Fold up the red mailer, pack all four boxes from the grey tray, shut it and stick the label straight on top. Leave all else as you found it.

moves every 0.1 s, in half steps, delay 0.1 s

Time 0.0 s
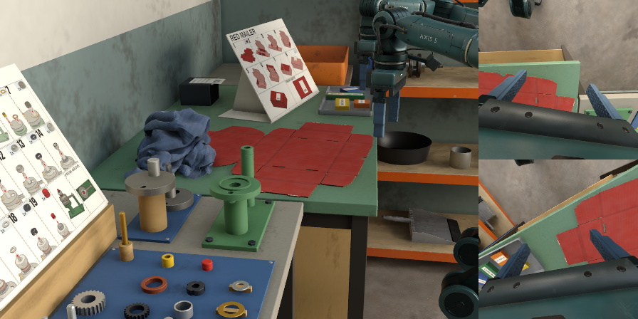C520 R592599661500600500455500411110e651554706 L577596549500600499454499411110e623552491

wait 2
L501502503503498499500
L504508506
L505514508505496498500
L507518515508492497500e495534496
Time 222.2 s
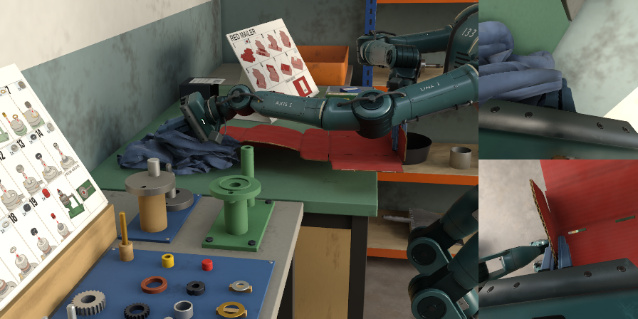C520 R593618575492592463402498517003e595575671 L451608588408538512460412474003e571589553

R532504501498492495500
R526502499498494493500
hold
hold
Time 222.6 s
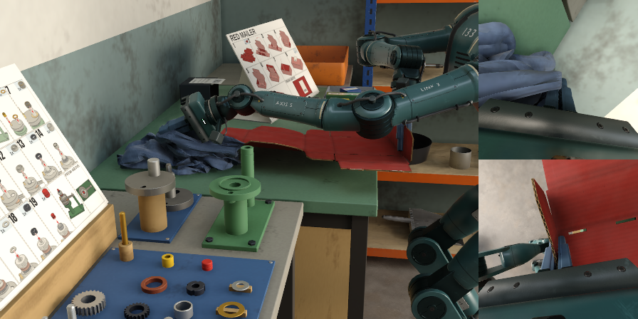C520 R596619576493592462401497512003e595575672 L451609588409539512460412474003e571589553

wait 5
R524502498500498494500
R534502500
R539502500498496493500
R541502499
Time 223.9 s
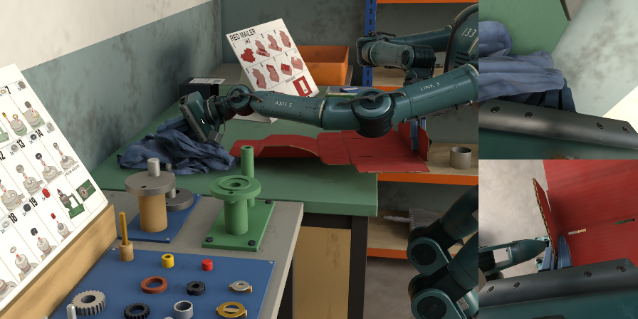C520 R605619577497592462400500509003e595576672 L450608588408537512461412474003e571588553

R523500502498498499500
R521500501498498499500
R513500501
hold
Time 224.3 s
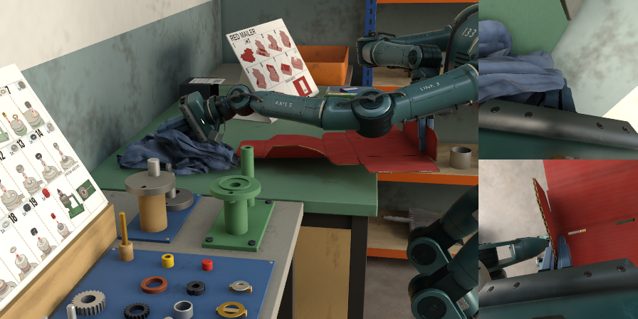C520 R610619577497592462400500507003e595576671 L450608588408537512461412474003e571588553

hold
hold
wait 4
L500472500500500506500
L498444499502500511500
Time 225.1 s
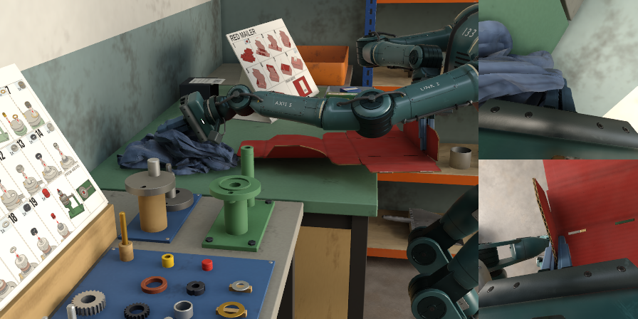C520 R610619577497592462400500507003e595576671 L450608588408537512461412474003e571588553

L498430499503500514500
L498432499503502514500
L498432499501502513500
L498432499501500515500
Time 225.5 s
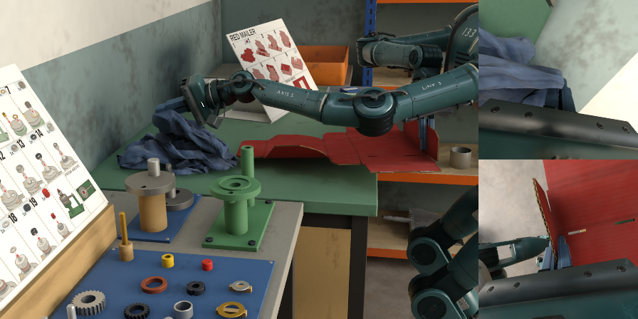C520 R610619577497592462400500507003e595576671 L450593588405527513470409473003e570587550

L500432500501500515500
L498432499503500514500
L498430499503500514500e496478494
L497432501503502516500
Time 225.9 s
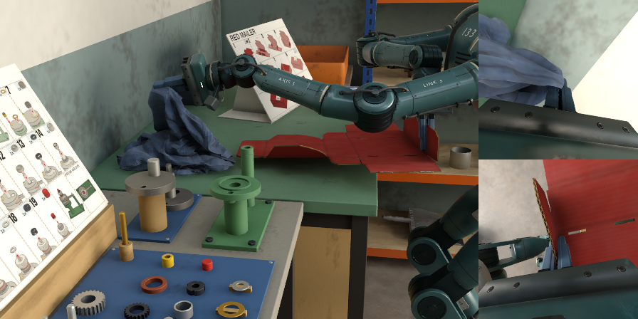C520 R610619577497592462400500507003e595576671 L450578588402517514480406471003e570584549

L498432499501502515500
L498436499501500513500
L500460500
L500486500501500503500
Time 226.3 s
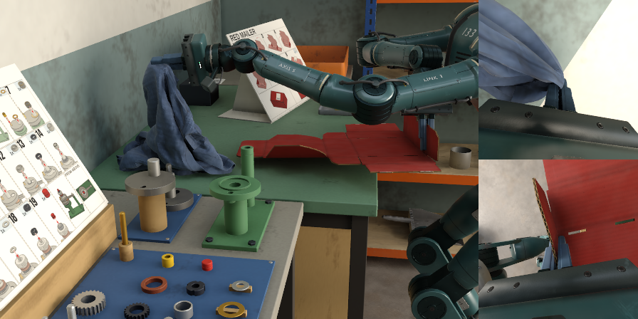C520 R610619577497592462400500507003e595576671 L449565588401507515489405471003e569579548

L500500500
hold
hold
hold
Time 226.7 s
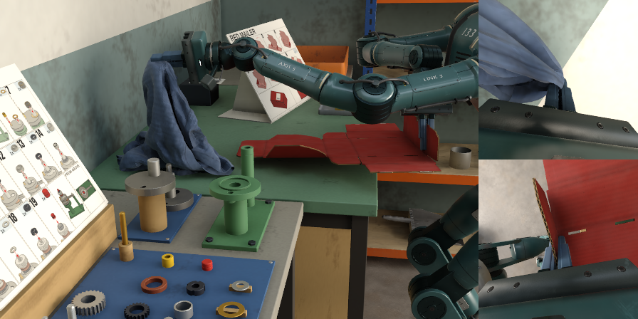C520 R610619577497592462400500507003e595576671 L449564588401507515489405470003e569579548

hold
hold
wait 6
L500474500500500504500
L498446499501500509500
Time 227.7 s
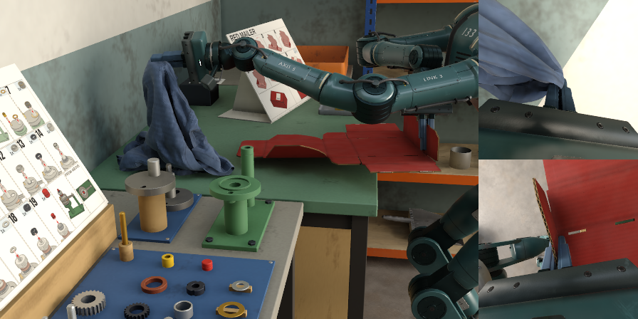C520 R610619577497592462400500507003e595576671 L449564588401507515489405470003e569579548

L497432501503500510500
L499434502503500510500
L500436500501500509500
L498436499500500511500
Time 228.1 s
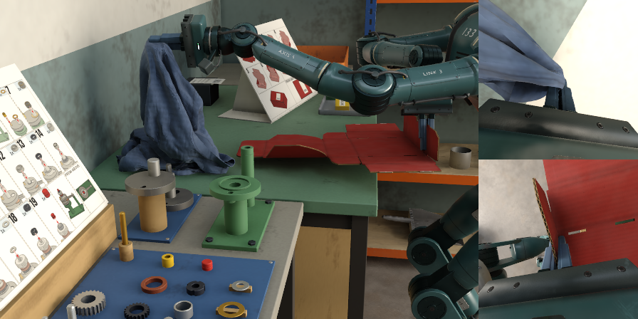C520 R610619577497592462400500507003e595576671 L449552588401501515495405469003e568574550

L497436501500498511500
L499440502503498510500
L500462500502500505500
L500488500
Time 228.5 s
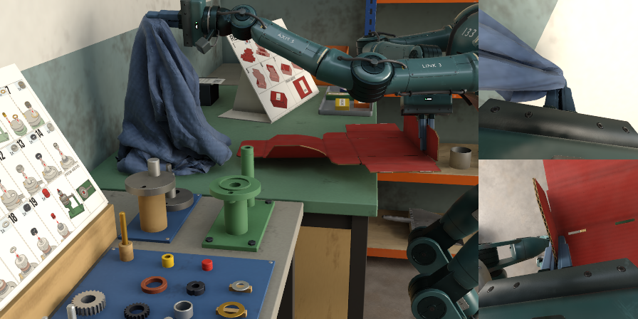C520 R610619577497592462400500507003e595576671 L448538588401494514502405468003e568568553

L500500500499500502500
hold
hold
hold
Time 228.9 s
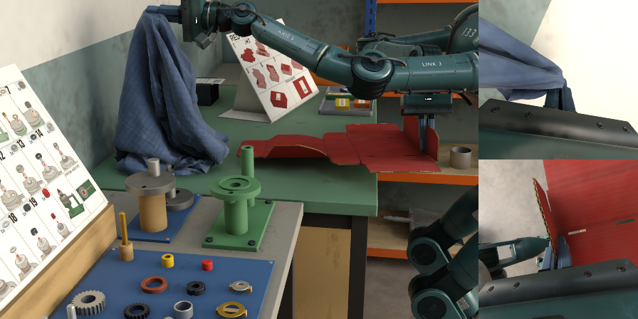C520 R610619577497592462400500507003e595576671 L449537588401492514503405468003e567567553

hold
hold
hold
hold
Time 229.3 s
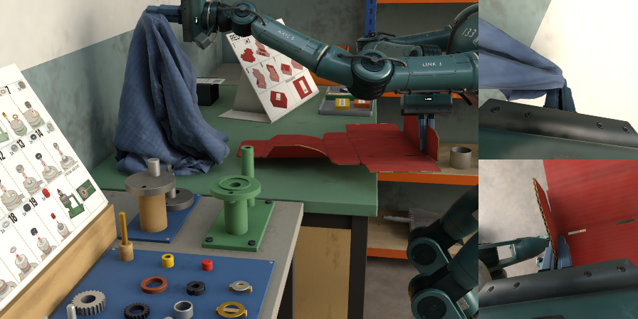C520 R610619577497592462400500507003e595576671 L449537588401492514503405468003e567567553

hold
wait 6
L504476501500500504500
L507452505502500511500
L511440506503500514500
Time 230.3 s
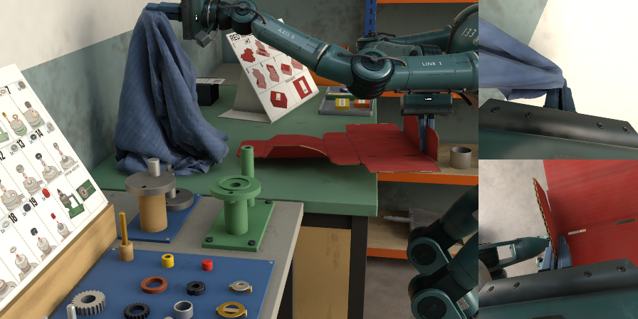C520 R610619577497592462400500507003e595576671 L449532589402489514506405468003e567566554

L509448505501500513500
L505478504
L501516503
L499548502500500496500
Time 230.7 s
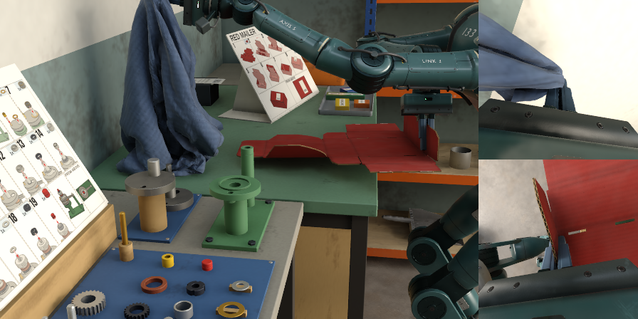C520 R610619577497592462400500507003e595576671 L450526590402483514511406467003e567565555

L497566503499500491500
L497574503500500489500
L495574502500500489500
L495576502498500489500
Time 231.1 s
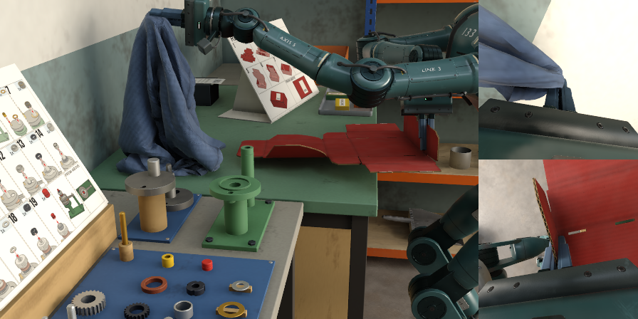C520 R610619577497592462400500507003e595576671 L450541590402490514505406468003e568572553

L497576503498500489500
L497574503498500489500
L497574503498500489500
L497572501497500490500
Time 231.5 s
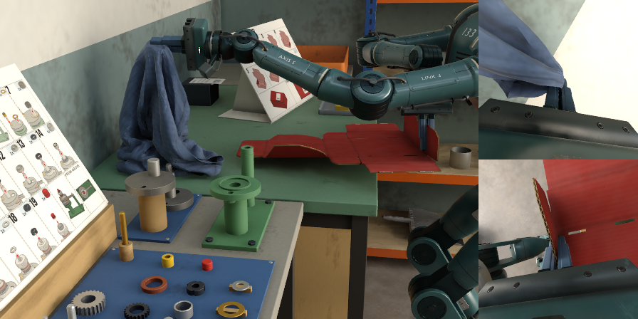C520 R610619577497592462400500507003e595576671 L449557591401498514497405469003e568578552

L499572502498500489500
L499570502498500489500
L499570502498500489500e504514495
L501570503498500489500
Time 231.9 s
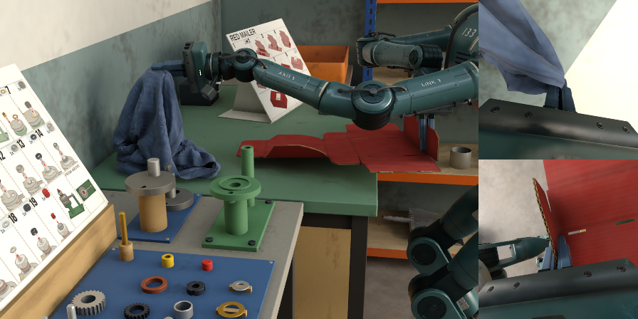C520 R610619577497592462400500507003e595576671 L449572591401506514490405470003e569584552

L503566499499500487500
L502566501499500487500
L503568499498500489500
L502566501498500489500
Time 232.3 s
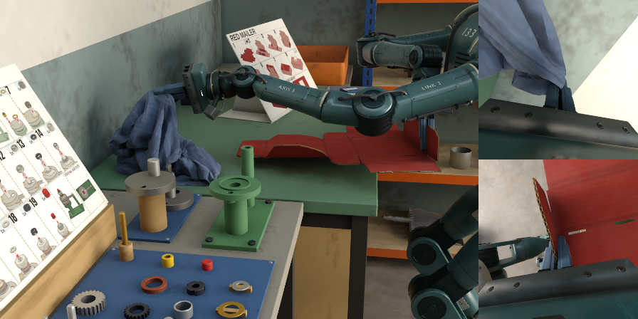C520 R610619577497592462400500507003e595576671 L449587591402515514481406471003e570587551

L502566501499500487500
L503566503499500487500
L504562501498500489500
L503538499
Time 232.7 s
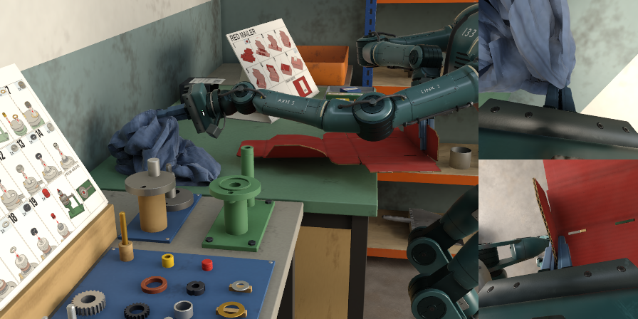C520 R610619577497592462400500507003e595576671 L450601591404524514473408472003e571590553

L501514498
hold
hold
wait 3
L499476508501502503500
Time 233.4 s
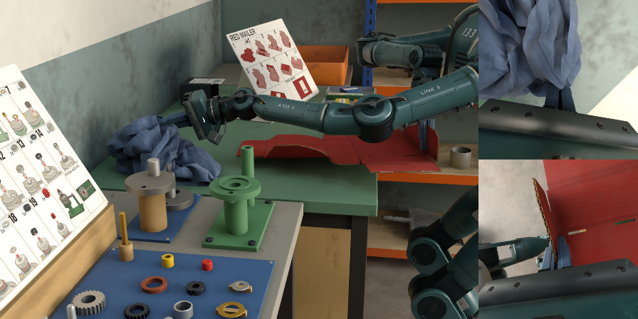C520 R610619577497592462400500507003e595576671 L450604591404526514471408473003e571591553

L501452515502504507500
L501440520501504509500
L501448520501504509500
L505462527502506507500
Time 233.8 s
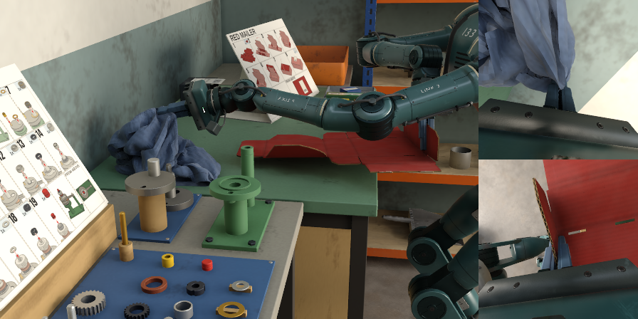C520 R610619577497592462400500507003e595576671 L450596594404522516475407473003e571589553

L509484531501506503500
L511506532500506500500
L510526530499504497500
L507540520498504493500
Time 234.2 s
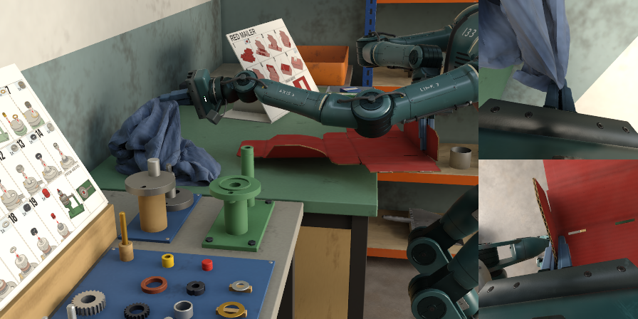C520 R610619577497592462400500507003e595576671 L452592600404519520476407473003e571589554

L503544508499502491500
L503548499499500491500
L503546499498500493531
L501528498
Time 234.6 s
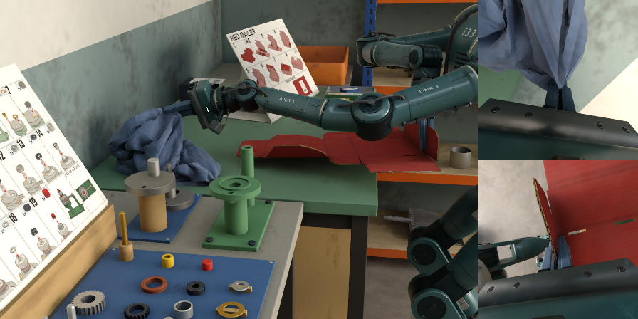C520 R610619577497592462400500507003e595576671 L453601602405524521471408474003e571591556

hold
hold
hold
hold
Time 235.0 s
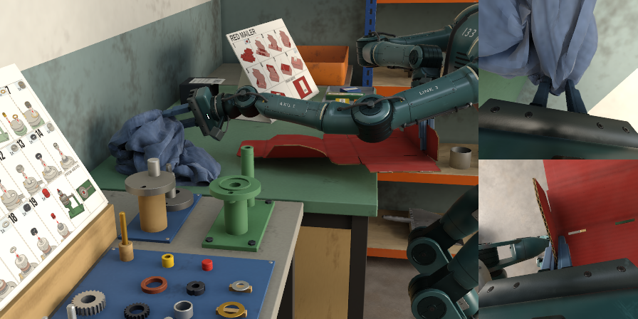C520 R610619577497592462400500507003e595576671 L453605602406526521469408475032e571592556

L500500500
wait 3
L503500499
L521494495
L544490491
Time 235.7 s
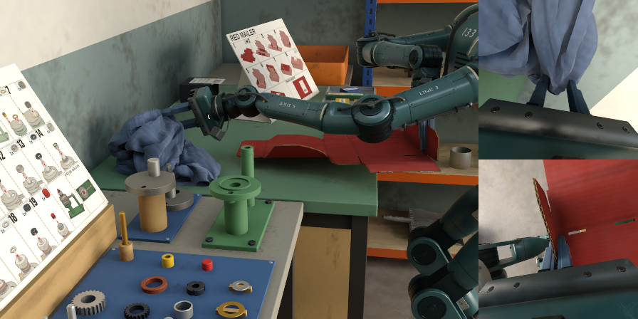C520 R610619577497592462400500507003e595576671 L454604602406526521469408475034e572592556

L554488486
L556486487
L556486487498500499500
L552486488
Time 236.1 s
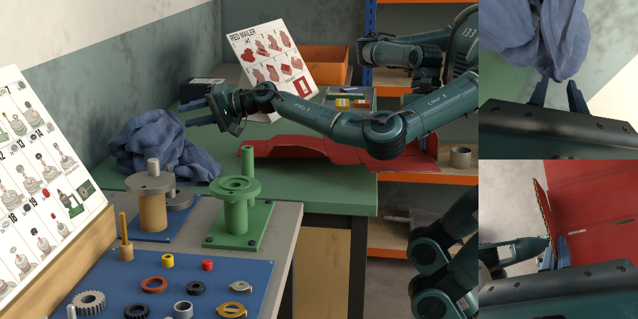C520 R610619577497592462400500507003e595576671 L467601599406526521469408475034e576599542

L531490492e509500469
L509498499
hold
hold
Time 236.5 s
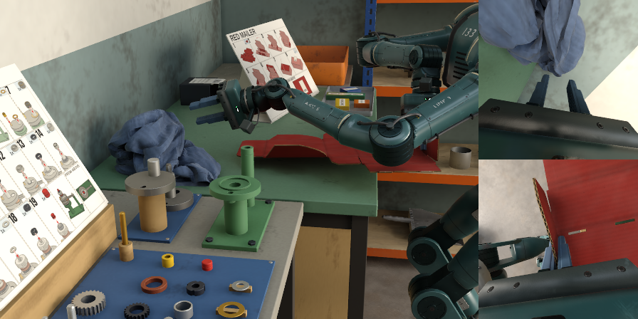C520 R610619577497592462400500507003e595576671 L471600599406526521469408475034e578599538

hold
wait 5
R496504500503506499500 L533480474512492479506
R489508502507512498500 L569462449524484460500
R488512504509516499500 L584452438526482454500
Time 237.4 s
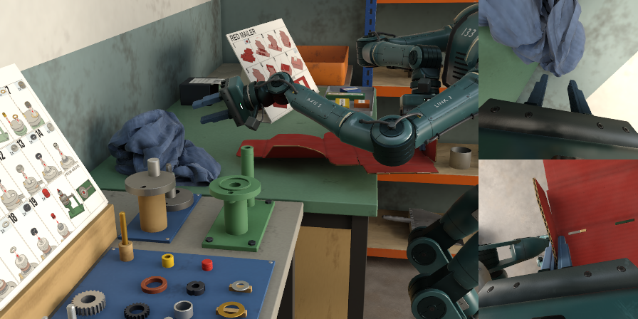C520 R609620577497593463401501510003e595576671 L475597595408534518462413468040e578598536

R486512503509516499500 L585458440527482452500
R483512504510514497500 L581458445525482452500
R481512506510514497500 L578460446524480454500
R476512508509512499500 L574466451521478455500
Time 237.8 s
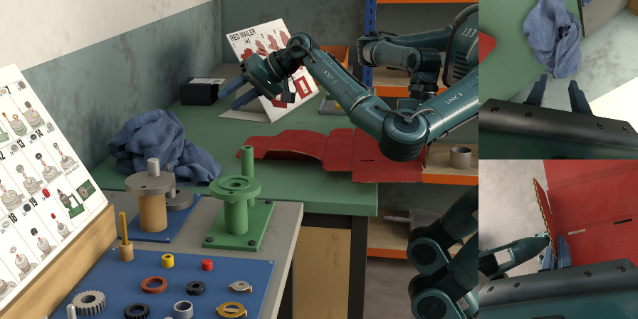C520 R606622578494595471402501521003e595575668 L493587583421559516443438447040e580592526

R473512509506510500500 L574476457517476455540
R468512511 L574484462511472453540
R463512514500504500500 L577490467508468450540e490462498
R458512514500504500500 L579498472507464447534e493450491
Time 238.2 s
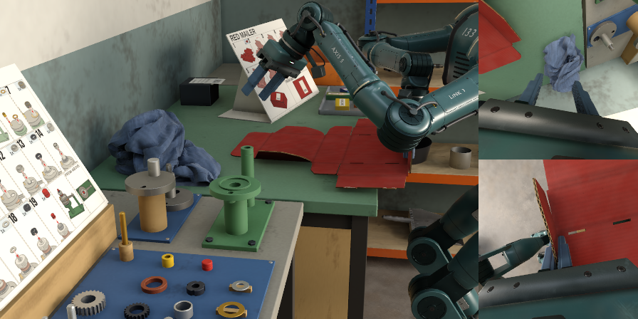C520 R599625580493596475404500527003e595575668 L509583574442581511439466429058e579586523

R456512513500504500500 L578504474503462446500e497446486
R456512513500504500500 L577508478501462447500e501436481
R458512514 L574508479500464449500e509426471
R475508510498502499500e501506509 L572508478499464451500e516422468
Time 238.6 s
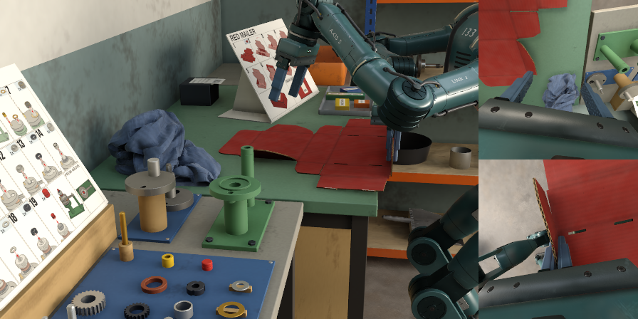C520 R590628583492597476405500530003e595576671 L525584569474597502452489413088e578575521

R492504503e500508504 L565508480501466453500e517432472
L541504488501478468500e512458485
Le503484497
R500500500500500500500
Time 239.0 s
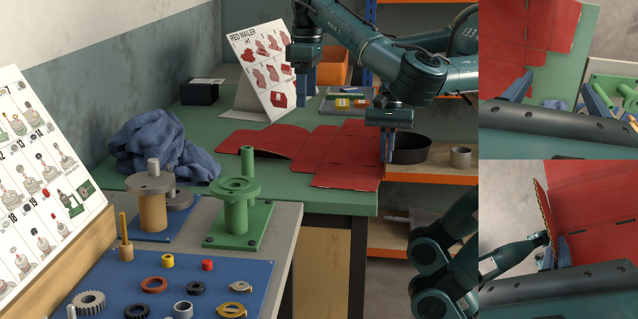C520 R588628584492597475405500531003e595577673 L536585566500600500468500405088e581562515

L500500500500500500500
R498498499
R483498504
R468500511
R460500515
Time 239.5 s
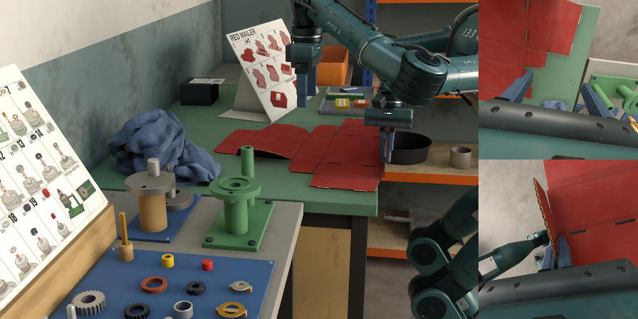C520 R586628584492597476405500531003e595577673 L536585566500600500469500405088e582561515

R460500515
R460500515
R460500515
R463500514
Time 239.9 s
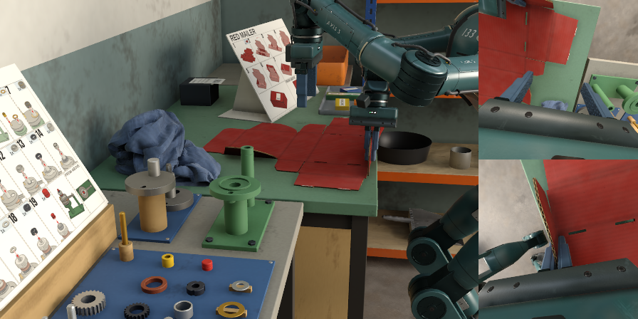C520 R578628587492597476405500531003e595577675 L536585566500600500468500405088e582561515

R470502512499500502540
R485502507499500502540
R497500501500500500537
R503498499
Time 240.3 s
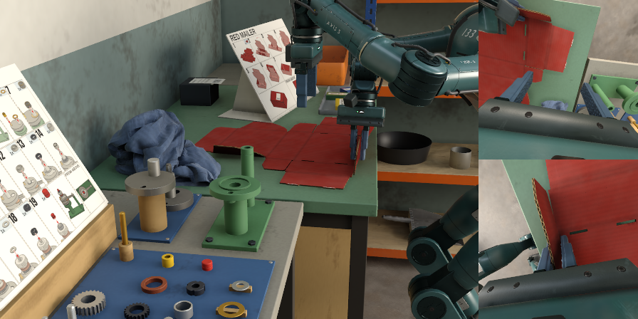C520 R572629590492597475405500530016e595577676 L536585566500600500468500405088e582561515

R505492498
R510470502
R512446507
R514430509500502500500
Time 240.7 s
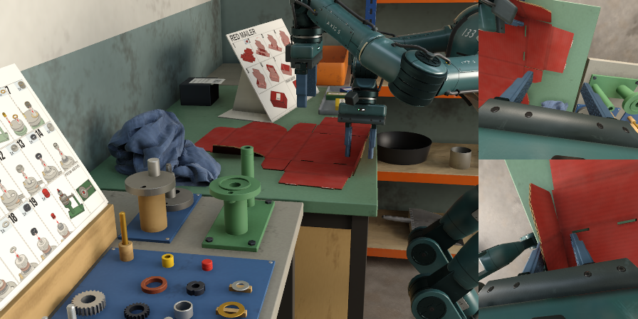C520 R573626590492597475405500530044e595575676 L536585566500600500468500405088e582561515

R517424511500500500500
R521434519504484501500
R525450529507468503460
R531472542513448505460
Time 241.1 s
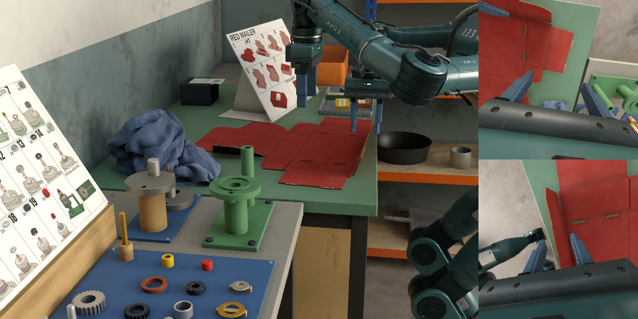C520 R576611593492597476404499527044e595567679 L536585566500600500468500405088e582561515

R538488553516432508461 L502502507
R541496556518426509500 L512514537e495492509
R540496558519424507500 L523526569e492474516
R538496557519426507500 L526530583e488466525
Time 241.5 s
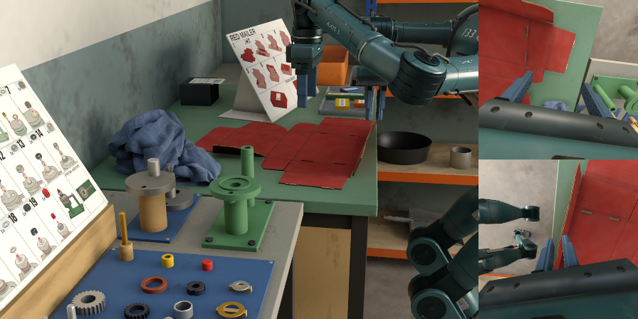C520 R584607603496599484402492480012e596563686 L537586569500600500468500405088e581561516

R539496555519426507500 L528532585e479482539
R539494555518426509500 L526532585e474500546
R538494557518424509500 L526536583e473508550
R540496558519424507500 L527544575500500500500e477514545
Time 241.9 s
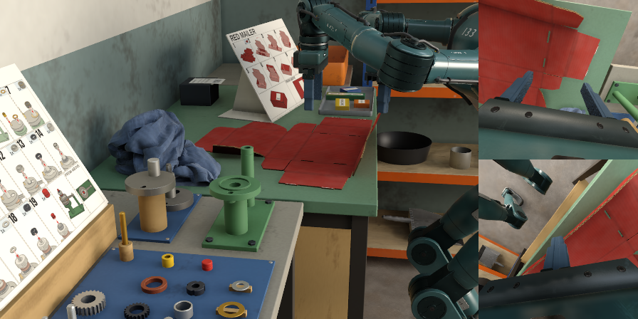C520 R592606615495600495428493431000e598561693 L543593588500600500468500405088e577557523

R538496553519430507500 L525554563e481518538
R522498532511456504500 L521568551e486522531
R507498511 L521576540e490534520
L521582534e492540516
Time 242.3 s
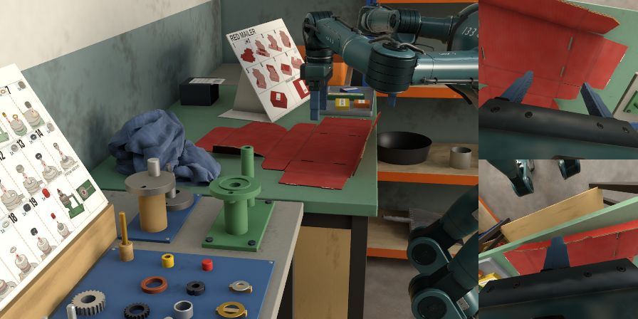C520 R599605626490599502468499405000e600559699 L548604602500600500468500405088e573560532

L520580531e493534519
L512550519
L504518506
hold
